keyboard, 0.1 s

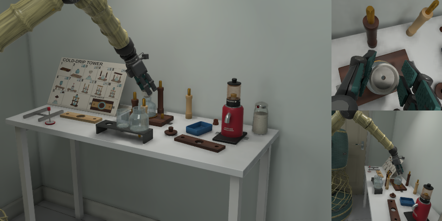R -80 478 1886, 44 87 23, 47 0 -88, 47. Camera 631, 0 30 96, 100 0 0

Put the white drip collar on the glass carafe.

> f3 x3
